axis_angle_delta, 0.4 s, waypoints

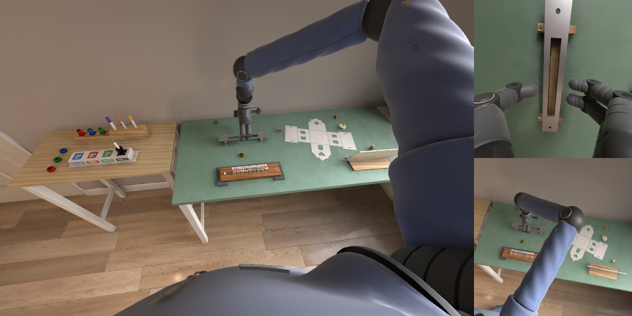R 820 -142 840, 0 0 -100, -100 2 0, 50, tips 0 -37 160, 15 35 161, -15 35 161. Base. Camera 133 -15 1504, 62 -8 -78, -14 -99 0

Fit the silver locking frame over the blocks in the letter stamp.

position: 0.1 0.1 -2.5; thumb: 0.0 0.0 0.0; index: 0.0 0.0 0.0; middle: 0.0 0.0 0.0
base: 0.0 0.0 0.0
